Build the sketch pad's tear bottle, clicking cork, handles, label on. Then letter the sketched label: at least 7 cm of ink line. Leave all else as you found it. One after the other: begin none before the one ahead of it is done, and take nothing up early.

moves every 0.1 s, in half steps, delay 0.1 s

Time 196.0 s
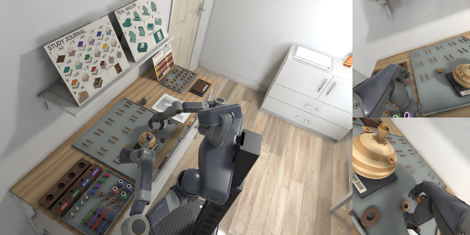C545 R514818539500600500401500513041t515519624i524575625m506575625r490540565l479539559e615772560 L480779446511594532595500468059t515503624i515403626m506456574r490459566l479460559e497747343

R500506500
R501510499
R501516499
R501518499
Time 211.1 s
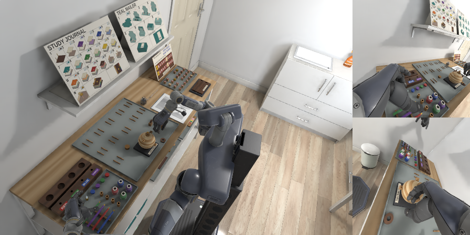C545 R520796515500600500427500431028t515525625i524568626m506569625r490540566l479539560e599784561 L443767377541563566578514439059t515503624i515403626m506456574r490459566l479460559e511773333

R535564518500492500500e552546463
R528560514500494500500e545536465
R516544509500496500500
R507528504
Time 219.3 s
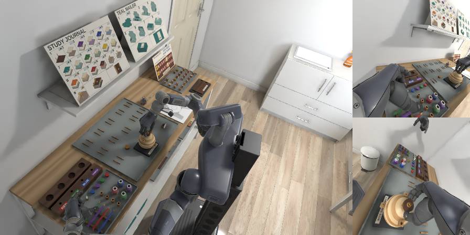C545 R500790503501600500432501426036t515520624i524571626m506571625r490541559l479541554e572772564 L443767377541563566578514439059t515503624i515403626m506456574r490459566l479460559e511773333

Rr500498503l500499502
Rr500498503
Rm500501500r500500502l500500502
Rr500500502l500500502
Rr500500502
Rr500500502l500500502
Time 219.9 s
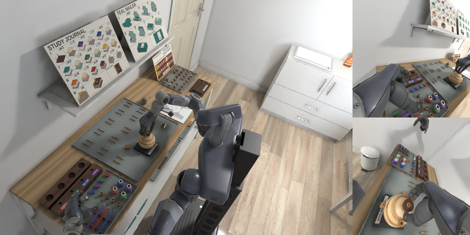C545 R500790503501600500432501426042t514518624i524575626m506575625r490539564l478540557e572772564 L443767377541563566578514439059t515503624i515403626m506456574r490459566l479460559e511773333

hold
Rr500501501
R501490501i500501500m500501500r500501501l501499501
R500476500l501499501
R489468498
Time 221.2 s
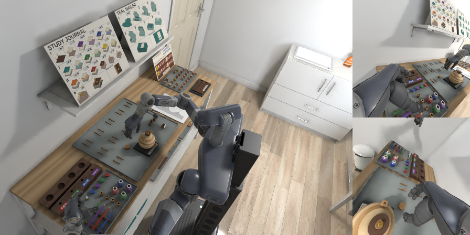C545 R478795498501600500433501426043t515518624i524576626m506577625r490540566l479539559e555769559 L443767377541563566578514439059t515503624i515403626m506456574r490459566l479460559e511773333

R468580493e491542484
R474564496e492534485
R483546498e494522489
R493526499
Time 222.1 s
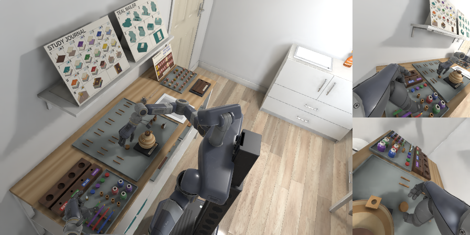C545 R471814497500600500433500426043t515518624i524576626m506577625r490540566l479539559e552779555 L443767377541563566578514439059t515503624i515403626m506456574r490459566l479460559e511773333

R503518500499502501500
R504530501
R504536501
R501532501
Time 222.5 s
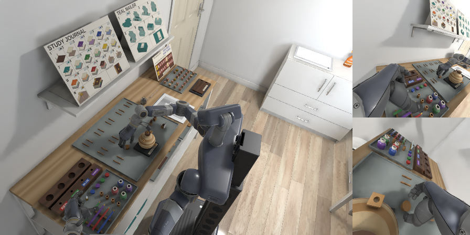C545 R471818497500600500432500427043t515518624i524576626m506577625r490540566l479539559e553782555 L443767377541563566578514439059t515503624i515403626m506456574r490459566l479460559e511773333

R501524501
R503514500
R503506500
hold
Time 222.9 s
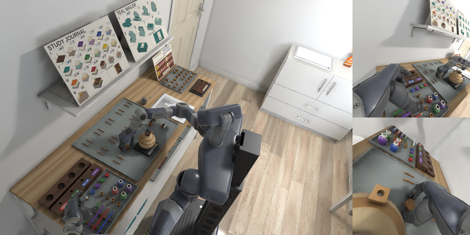C545 R471823497500600500432500427043t515518624i524576626m506577625r490540566l479539559e554785554 L443767377541563566578514439059t515503624i515403626m506456574r490459566l479460559e511773333

hold
Rt500505500i500494500m500495500
hold
Ri500494500m500495500
Rt500504500i500494500m500495500
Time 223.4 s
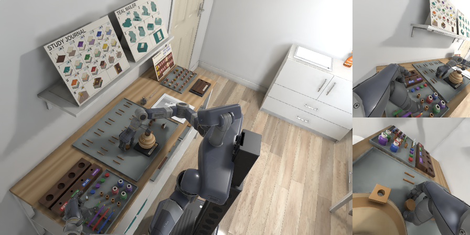C545 R471823497500600500432500427035t515522624i524571626m506572625r490540566l479539559e554785554 L443767377541563566578514439059t515503624i515403626m506456574r490459566l479460559e511773333

Rt500504500i500494500m500495500
Rt500504500i500494500m500495500
Rt500504500i500494500m500495500
Rt500504500i500494500m500495500
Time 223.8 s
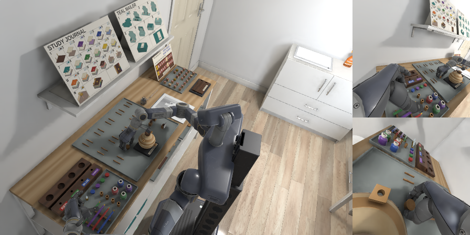C545 R471823497500600500432500427025t515525624i524565626m506567625r490540566l479539559e554785554 L443767377541563566578514439059t515503624i515403626m506456574r490459566l479460559e511773333

Rt501500500i500499500m500495500
Rt501504499i499497499m500499499
Rt501509498i499496498m500498498r500500498l500500499
Rt501514497i499493498m500497498r500500497l500500497
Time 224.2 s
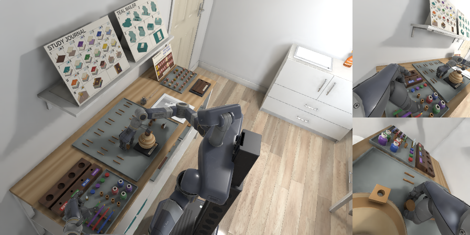C545 R471823497500600500432500427024t515525625i524563626m506564625r490540566l479539559e554785554 L443767377541563566578514439059t515503624i515403626m506456574r490459566l479460559e511773333

Rl501500497
Ri499493498m500495499r500500497
Rr500500497l501501498
Rm500495498l500500498
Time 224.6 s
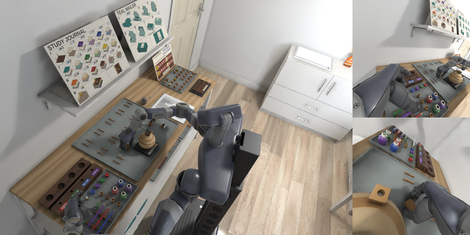C545 R471823497500600500432500427022t515527624i524562626m506565625r490540563l479539556e554785554 L443767377541563566578514439059t515503624i515403626m506456574r490459566l479460559e511773333

Rt501512497r500500497l500500498
R503490503r500500497l500500498
R504474501
R513452504r500501497l500501498e498472511
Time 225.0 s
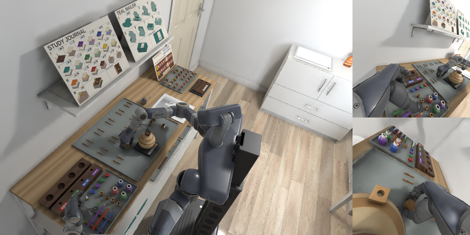C545 R471822497500600500432500427021t515527624i524562626m506564625r490540559l479540554e554785554 L443767377541563566578514439059t515503624i515403626m506456574r490459566l479460559e511773333

R527434506e507464519
R539420508500500503500e514462520
R544412508r499501499l500501499
R549410509
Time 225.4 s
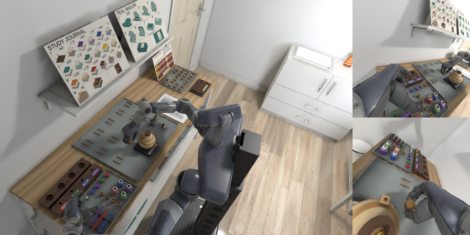C545 R477807498498600500432499427021t514527624i524562626m506564625r490541557l479541552e556778558 L443767377541563566578514439059t515503624i515403626m506456574r490459566l479460559e511773333

R549410509500500500500
R547410510r500502499e517456518
R547412510500500500500e519454517
R553426510499500501500e525464514
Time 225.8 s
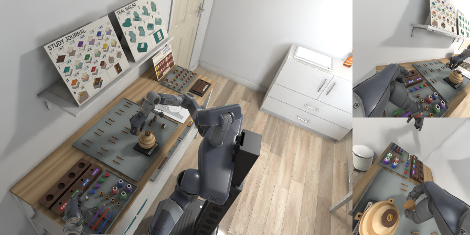C545 R487787500498600500432499427021t514527624i524562626m506564625r490542556l478542551e560769562 L443767377541563566578514439059t515503624i515403626m506456574r490459566l479460559e511773333

R563450511
R560478511500500500500
R543498509
R523506504500500500500
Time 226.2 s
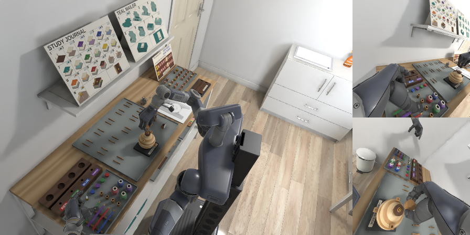C545 R499778502497600500432498427021t514527624i524562626m506564625r490543556l478542551e568765565 L443767377541563566578514439059t515503624i515403626m506456574r490459566l479460559e511773333

hold
R503500500
hold
hold
R501514501
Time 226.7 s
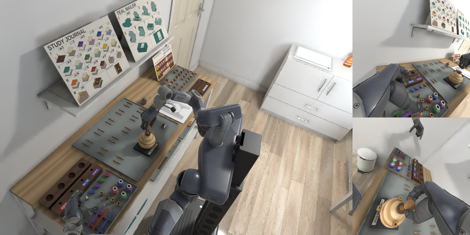C545 R501779502497600500432498427021t514527624i524562626m506564625r490543556l478542551e570766565 L443767377541563566578514439059t515503624i515403626m506456574r490459566l479460559e511773333

R501528501501500499500
R503530500501500496500
R503526500e506506500
R501522499501500499500e503502500
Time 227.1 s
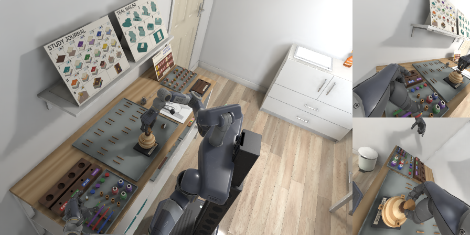C545 R501784502499600501432500427021t514527624i524562626m506564625r490543556l478542551e571769565 L443767378541563566578514439059t515503624i515403626m506456574r490459566l479460559e511773333

R501516501
R501508501
hold
R503500500
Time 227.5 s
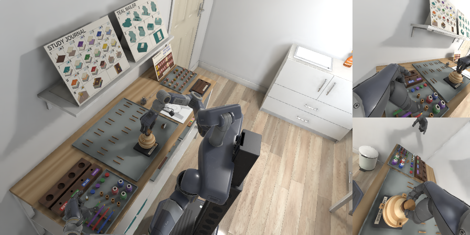C545 R500787502499600501432500427021t514527624i524562626m506564625r490543556l478542551e572770565 L443767377541563566578514439059t515503624i515403626m506456574r490459566l479460559e511773333

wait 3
Rt501506499i499497499m500498499
Rt501500500i500499500m500499500
Rt500498500i500502500m500501500
Rt500497500i500503500m500503500
Rt500497500i500504500m500504500
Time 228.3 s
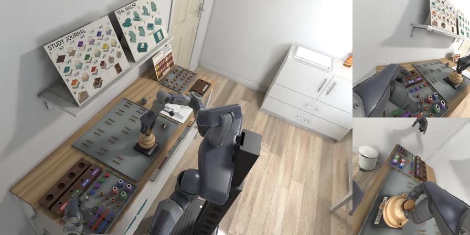C545 R501787502499600501432500427025t515525625i524563626m506565625r490543556l478542551e572770565 L443767377541563566578514439059t515503624i515403626m506456574r490459566l479460559e511773333

Rt500493500i500511500m500508500r500499502l500499502
Rt500495500r500500504l500499504
Rt500497500m500505500r500499504l500499503
Ri500502500r500498506l501498503
